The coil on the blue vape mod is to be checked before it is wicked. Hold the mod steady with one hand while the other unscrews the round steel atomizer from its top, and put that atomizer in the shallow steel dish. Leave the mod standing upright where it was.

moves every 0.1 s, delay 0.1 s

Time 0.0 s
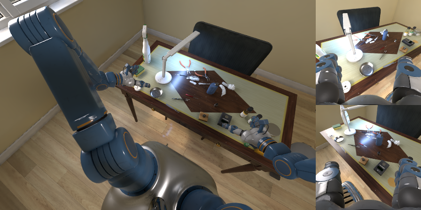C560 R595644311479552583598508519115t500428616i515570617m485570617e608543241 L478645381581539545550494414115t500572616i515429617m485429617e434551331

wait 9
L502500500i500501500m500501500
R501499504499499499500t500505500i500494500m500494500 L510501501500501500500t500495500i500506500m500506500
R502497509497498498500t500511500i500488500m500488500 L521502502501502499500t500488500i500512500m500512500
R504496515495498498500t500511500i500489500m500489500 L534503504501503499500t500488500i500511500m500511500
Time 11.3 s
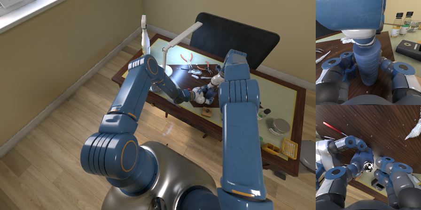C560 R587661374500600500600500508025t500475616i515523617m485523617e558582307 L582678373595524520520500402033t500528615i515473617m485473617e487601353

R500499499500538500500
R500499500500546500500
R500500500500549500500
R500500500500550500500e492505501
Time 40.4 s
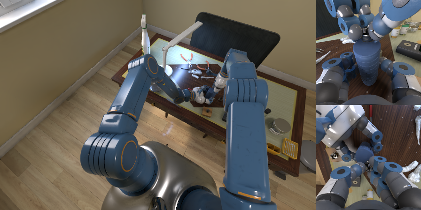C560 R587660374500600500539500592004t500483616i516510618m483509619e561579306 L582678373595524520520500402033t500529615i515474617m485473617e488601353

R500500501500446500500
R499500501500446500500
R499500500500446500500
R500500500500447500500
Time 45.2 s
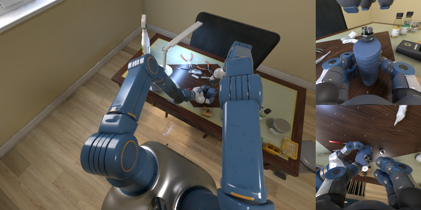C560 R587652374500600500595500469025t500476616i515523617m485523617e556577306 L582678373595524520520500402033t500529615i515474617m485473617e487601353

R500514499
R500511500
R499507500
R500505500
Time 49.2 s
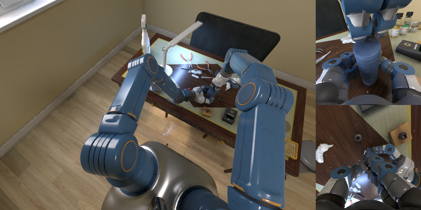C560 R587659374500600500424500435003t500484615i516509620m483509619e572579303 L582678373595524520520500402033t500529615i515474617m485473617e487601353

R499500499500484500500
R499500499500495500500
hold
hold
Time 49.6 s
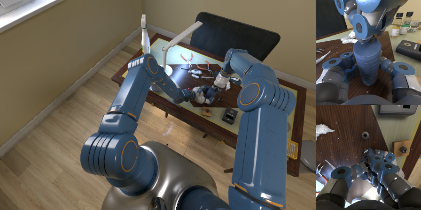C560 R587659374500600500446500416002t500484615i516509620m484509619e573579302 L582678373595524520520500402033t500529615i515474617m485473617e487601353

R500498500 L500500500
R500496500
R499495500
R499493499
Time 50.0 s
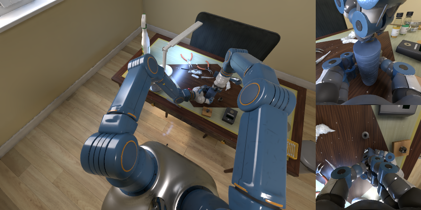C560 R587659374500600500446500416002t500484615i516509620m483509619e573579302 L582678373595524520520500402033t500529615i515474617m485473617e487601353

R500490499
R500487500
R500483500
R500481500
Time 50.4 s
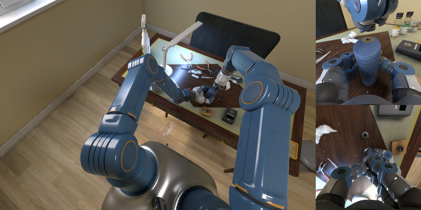C560 R587655374500600500446500416002t500485615i516509620m483510619e573576302 L582678373595524520520500402033t500529615i515474617m485473617e487601353

R500487500
hold
hold
hold
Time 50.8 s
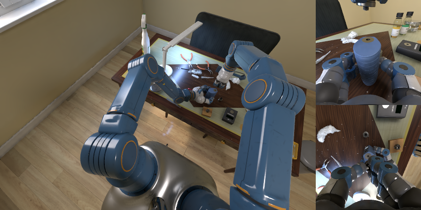C560 R587650374500600500446500416002t500485615i516509620m483510619e573573301 L582678373595524520520500402033t500529615i515474617m485473617e487601353

R500494499
R501487498
R503480496 Lt500482491i500516493m501516493
R507477492e501481493 L500499500
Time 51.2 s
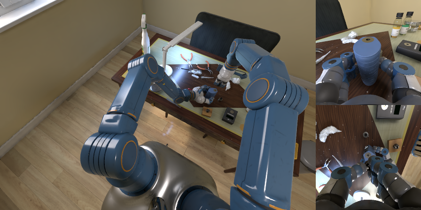C560 R587646373500600500446500416002t500485615i516509620m483510619e573572300 L582678373595524520520500402033t500529615i515474617m485473617e487601353

R511478487 L500495500
R514482484 L501490501
R516487481 L505484507
R517491480 L508481515
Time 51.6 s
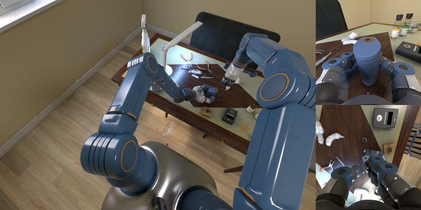C560 R592638367500600500446500416002t500485615i516509620m483510619e575563296 L582675374595524520520500402033t500529615i515474617m485473617e487599353

R518493479 L512485523
R518494479 L516492528
R516495482 L517496530
R513496486 L516499530
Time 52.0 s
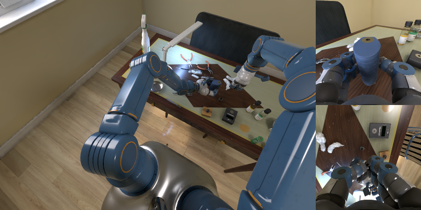C560 R600635359500600500446500416002t500485615i516509620m483510619e580555289 L588671384595524519520500402033t500529615i515474617m485473617e490598352

R509497490 L515503528
R506497492 L513508525
R503498495 L509512516
L504514507
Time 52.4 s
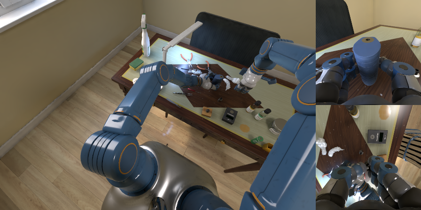C560 R604634355500600500446500416002t500485615i516509620m483510619e582552286 L594673396595524519520500402033t500529615i515474617m485473617e499606349

L500511503
L499506501
L500502500
hold
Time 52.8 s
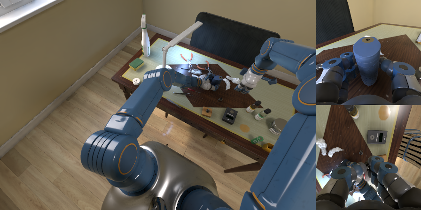C560 R604634355500600500446500416002t500485615i516509620m483510619e583552285 L595677397595524519520500402033t500529615i515474617m485473617e502612347

hold
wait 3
L499498499
hold
hold
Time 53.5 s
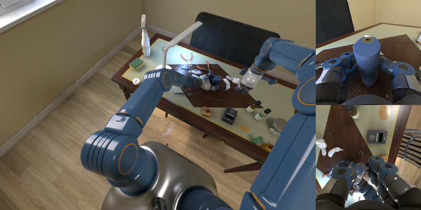C560 R604634355500600500446500416002t500485615i516509620m483510619e583552286 L595678397595524520520500402033t500529615i515474617m485473617e502612347

hold
R499499499500513500500 Lt500490496i500508497m500508497
R499499499500528500500 Lt500499500i500501500m500501500
R500499499500540500500 Lt500501500i500499500m500499500
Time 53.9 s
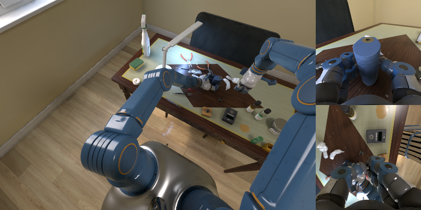C560 R604634355500600500435500424002t500485615i516509620m483510619e582552286 L595677397595524520520500402034t500529616i515473617m484473617e501612347

R500499499500549500500 Lt500501500i500499500m500499500
R500499500500552500500t500501500m501498499e486498506 Lt500502500i500499500m500498500
R499500500500553500500 L500500500t500502500i500498500m501498500
R499500500500553499500 Lt500509499i501490499m501491499
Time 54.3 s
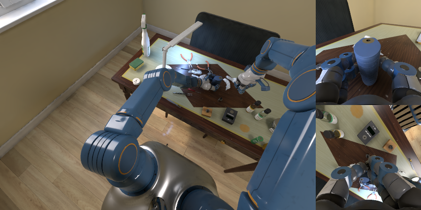C560 R604634355500600500401500486002t500485615i516509620m483509619e578551288 L595677397595524520520500402039t500532616i515471618m484471618e501612347

R500500499500553499500 L498499499t500512499i501489499m500490499
R500499500500553500500t500502499 L490495498t500508500i500491500m500492500
R500499500500553500500 L480489496t500503500i500495500
R500499499500552500500 L468482494
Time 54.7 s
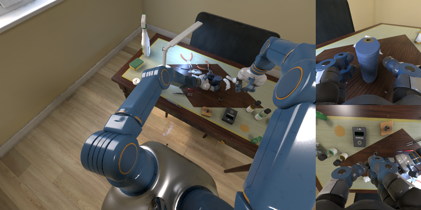C560 R604634355500600500422500562002t500485615i516509620m483509619e573551290 L592676397595524520520500402057t500541616i515462617m485462617e500611348

R499499499500552500500e486501506 L460477493500500500500
R499499499500553500500m502498500 L457474493499497502500
R499499500500553500500 L456474493498495504500
R500500500500553500500 L457473494498494506500
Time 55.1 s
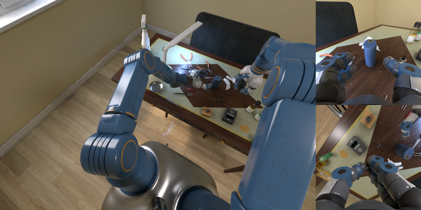C560 R604634355500600500490500599002t500485615i516509620m483510620e568551292 L575666394594526523524499403058t500541616i515461617m485461617e485595353

R500500500500553500500 L457473494498494506500
R500500499500553500500e486504506 L457473494498494505500
R500499499501553499500i499498499 L456473495498494505500
R500499499500553499500 L457473496498494505500
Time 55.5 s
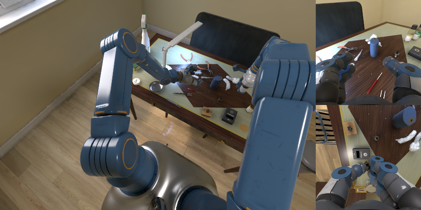C560 R604634355500600500564500577001t500485615i516509620m483509620e563553295 L556655392589534531533499406058t500541616i515461617m485461617e470576352

R500499500500551500500 L457473495498494505500
R500500500500542500500 L456474496498494505500
R498500500501530500500 L455475497498494505500
R489501503502516500500 L454477499498494505500
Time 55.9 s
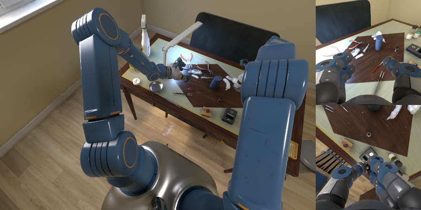C560 R604634355500600500598500518001t500485615i516508619m483509620e558555297 L537643390582542538542499409058t500541616i515461617m485461617e459558345

R478503507504506500500 L453480500497493505500
R465505511506502499500e473493498 L452483502496490505500
R456506514508502498500e466492497 L452485504496488504500
R451507516509502499500e466492496 L451488506496487504500
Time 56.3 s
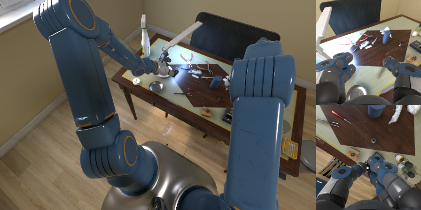C560 R592636358501600507600498508001t500485615i516508619m483509620e551553297 L517635390574550546554499416058t500541616i515461617m485461617e451544334

R451507516509502499500 L451490507496487504500
R452508516509502499500 L451491508496487504500
R452509516509502499500 L451491508496487503500
R452510516509502499500 L451491508496487503500
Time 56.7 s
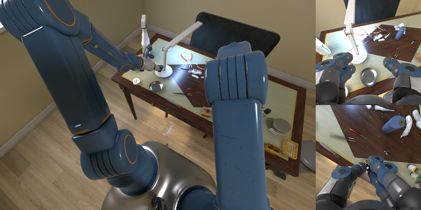C560 R571640366503598520600496504001t500485615i516508619m483509620e537551295 L495631393560556556569497428058t500541616i515461617m485461617e445536324

R452511515509502499500 L451491508496488504500
R452512516508501499500 L451492508495488504500
R452513516507499499500 L451492508495487504500
R452514516506496500500e475515500 L451491508496487504500
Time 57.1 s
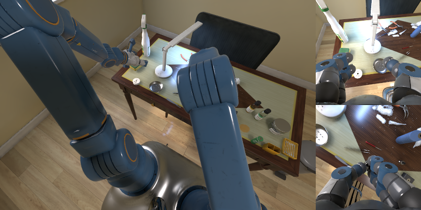C560 R550645373505595532600494501001t500485615i516508619m483509620e525553294 L474627397546563562582497443058t500541616i515461617m485461617e442532317

R453515515504494500500 L453491507496488504500
R454516515504493500500 L458493506497489503500
R454517516504493500500 L466494506498491503500
R454518516504494500500 L475496504498493502500
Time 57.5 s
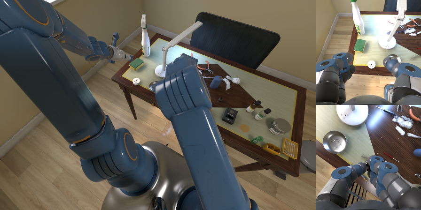C560 R530652380502592539599493509001t500485615i516508619m483509620e515560294 L454623400532568566591499458058t500541616i515461617m485461617e441529312

R455519515504494500500 L483496503498496501500
R455519515504493500500 L491498501499498501500
R456519514504493500500
R462517512503495500500
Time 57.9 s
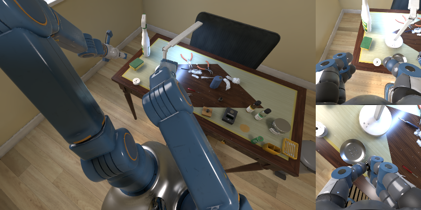C560 R510660387499590543598492519001t500485615i516508619m483509620e508571296 L448622401527570566593500463058t500541616i515461617m485461617e441529311

R469513510503496500500
R477509508502496501500
R484506505
R492503503501499500500
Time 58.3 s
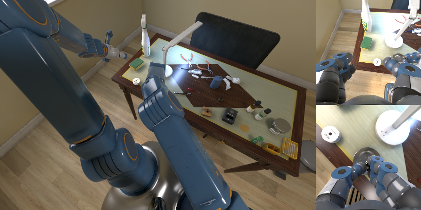C560 R498666391496589546597492524001t500485615i516508619m483509620e504582297 L448622401526570566593500463058t500541616i515461617m485461617e441529311

hold
hold
hold
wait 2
R501500500
